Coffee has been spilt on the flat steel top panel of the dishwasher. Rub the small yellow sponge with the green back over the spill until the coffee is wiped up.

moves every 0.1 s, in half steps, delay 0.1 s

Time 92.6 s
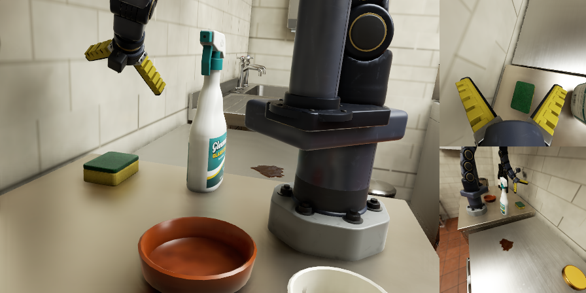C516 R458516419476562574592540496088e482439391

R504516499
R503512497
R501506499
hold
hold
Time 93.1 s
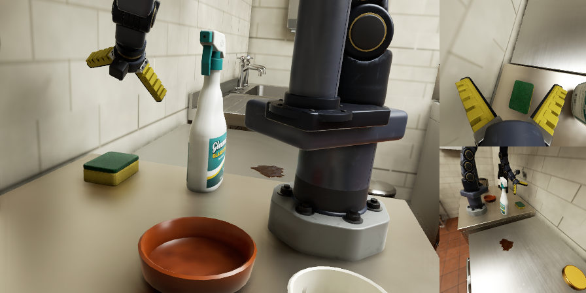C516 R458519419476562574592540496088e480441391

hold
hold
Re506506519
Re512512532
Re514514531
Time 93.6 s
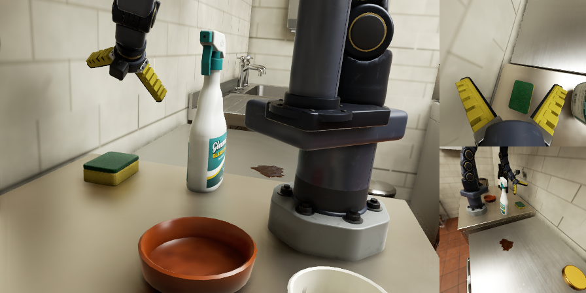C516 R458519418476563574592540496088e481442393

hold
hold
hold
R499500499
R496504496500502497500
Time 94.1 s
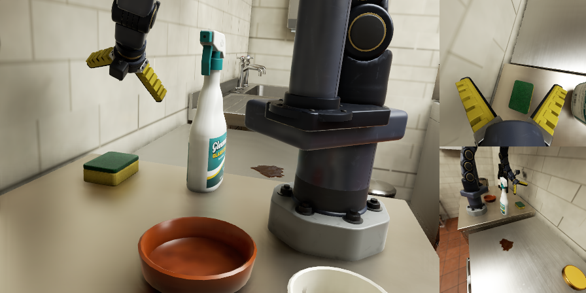C516 R458519419476562574592540496088e483443396

R493514490499504493500
R488524481496506487500
R487534471495508483500
R489538467495510480500
R495538464495510480500
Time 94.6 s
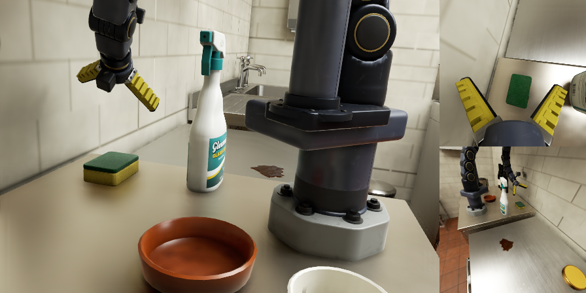C516 R456525414487566574595529490088e477447393

R498532467497508481500
R500524476495506486500
R501514486498504491500
hold
hold
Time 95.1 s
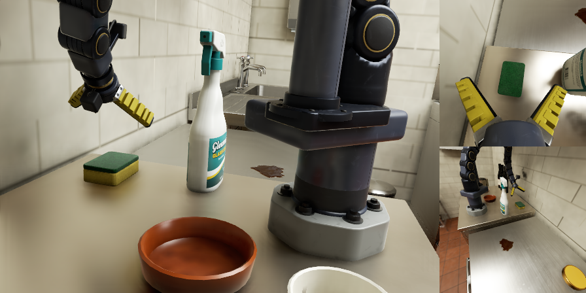C516 R455532407501569572597516483088e470453386

hold
hold
Re495494491
Re491492484
Re491492481
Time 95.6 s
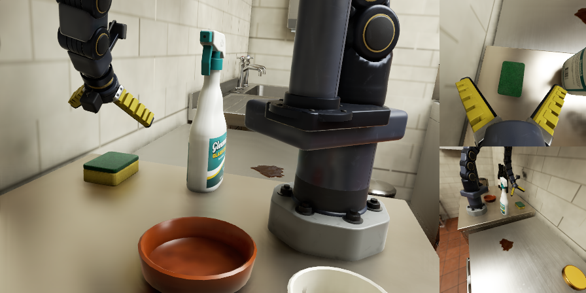C516 R455532407501569572597516484088e469453385

R500502500e490494482
R497516503499502496500e481508482
R491534505496506490500e472526487
R485548508497508484500e465542488
R487560509497508481500e458554484
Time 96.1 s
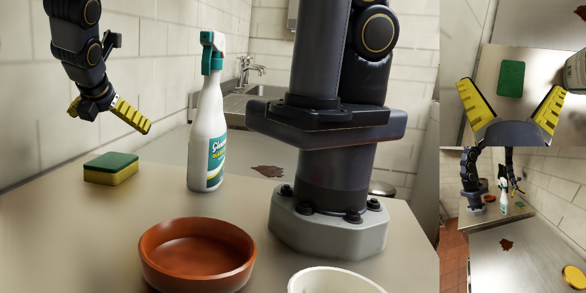C516 R454537408506570571597511480088e465454381

R489564512495508486500
R495566515496506490500
R501556516
R503546516499500499460
R504532513500498500460
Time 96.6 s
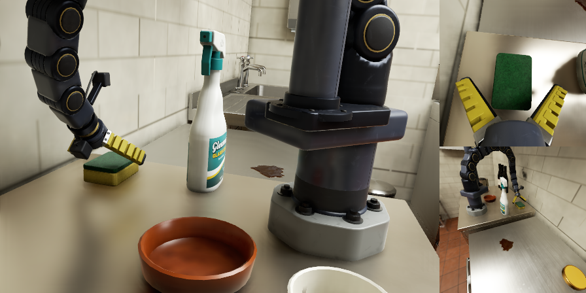C516 R452553412518571569597500475088e456470378

R501516507500498500460
R501506504500500500464
R501502501
hold
hold
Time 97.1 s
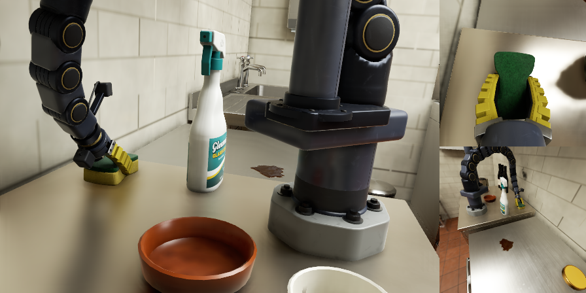C516 R453556413517571569597500476037e455474379

hold
R501502501500500500493
R501502501500500500504
hold
hold
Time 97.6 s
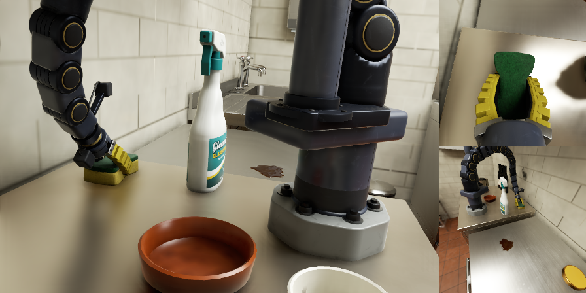C516 R453556413517571569597500476036e455473379

R501490501
R503476503
R504462504
R508452506
R514456509
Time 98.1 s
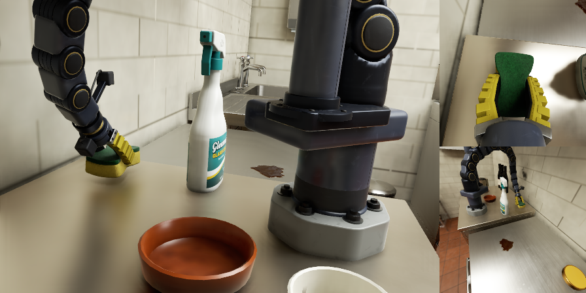C516 R454550414517571569597500476036e457469381

R514466509
R509480508
R503494503
hold
hold
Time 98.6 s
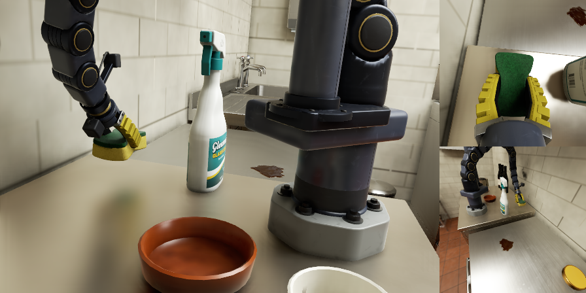C516 R456544416517571569597500476036e460462384

R503498521502500493500
R506498548502498487500
R509496576502496482500e507508558
R512494594498494477500
R514496603494492478500
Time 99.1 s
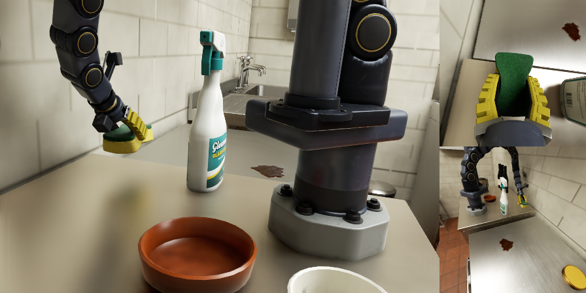C516 R457543428524568570597489477036e460463391

R517498603490488482500
R519500602485482486500
R523504603482480489500
R527508602481474490500
R530510599481468493500
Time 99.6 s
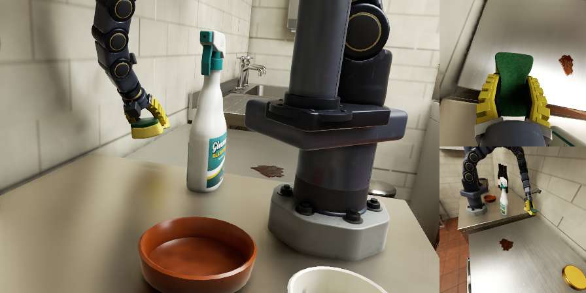C516 R463544456525573564596473494036e467463415

R533512591477464499500e578492594
R538512584473458503500e593490594
R541508576474456510500
R543508563476456516500
R547508552479454522500
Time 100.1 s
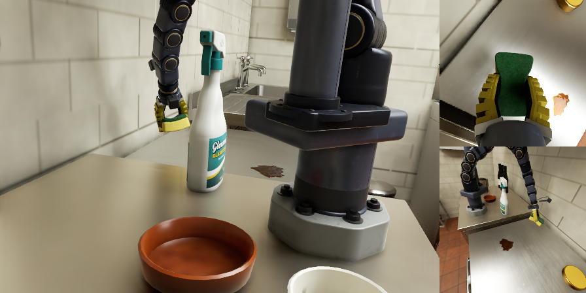C516 R474547479501586552591478535036e488460439

R550508541482454524500
R555510531486454526500
R557512524489454526500
R561514518494454527500
R567514512497452527500
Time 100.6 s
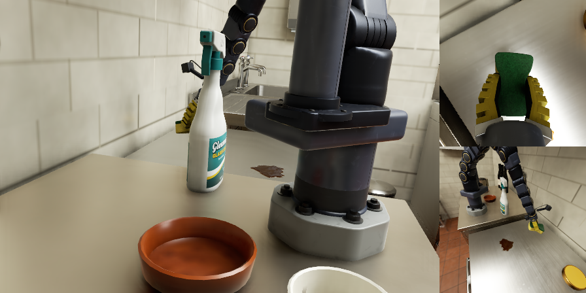C516 R489550489463587532570503572036e520462455

R570518507500452524500
R576518501505450520500e585536526
R581522495508450517500e577536525
R583522493510450518500
R583524490511452515500
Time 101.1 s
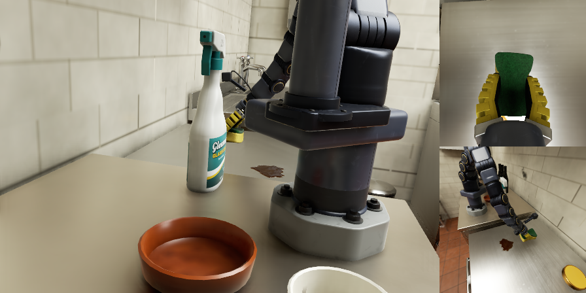C516 R509555489437577511529509595036e546472461

R583524488512454511500
R576522486511458509500
R563520489509464508500
R543528499507478505500
R522532510
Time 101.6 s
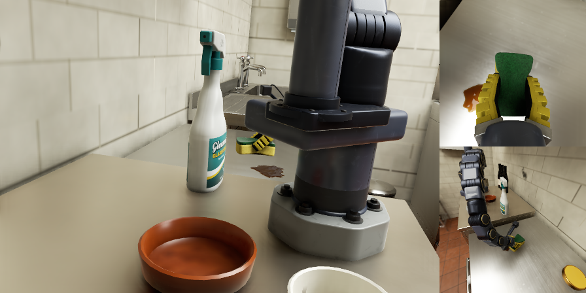C516 R529561486430571492490501599036e559483464

R508522509
hold
hold
hold
hold
